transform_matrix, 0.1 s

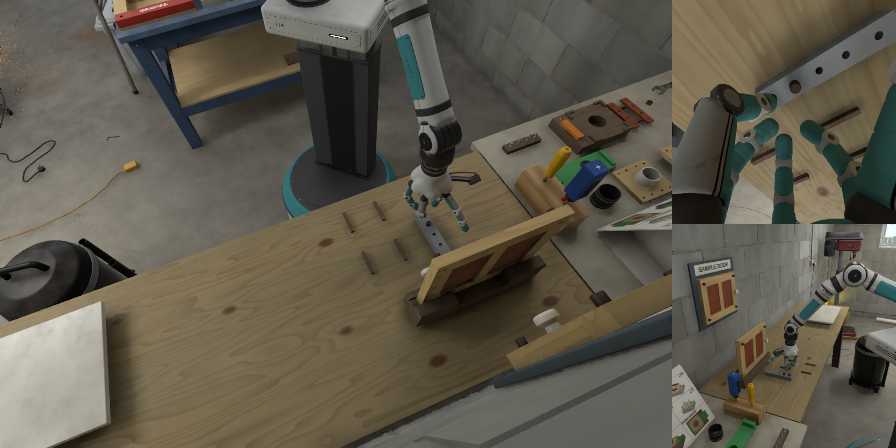R 443 501 91, 5 6 -100, 77 -64 0, 33, tips 0 -24 147, 111 -36 130, 14 20 146, -14 19 146, -13 -4 144. Base. Camera 994 539 906, -43 -26 -86, -41 91 -7
matrix: 0.636 0.770 0.053 0.443 0.768 -0.638 0.059 0.501 0.080 0.003 -0.997 0.091; gripper: 0.033; thumb: 0.000 -0.024 0.147; index: 0.111 -0.036 0.130; middle: 0.014 0.020 0.146; ring: -0.014 0.019 0.146; little: -0.013 -0.004 0.144
base: 0.000 0.000 0.000

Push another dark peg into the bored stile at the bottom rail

matrix: 0.697 0.717 0.005 0.434 0.717 -0.697 0.008 0.494 0.009 -0.002 -1.000 0.071; index: 0.112 -0.036 0.129; middle: 0.014 0.020 0.147; little: -0.001 0.000 0.136
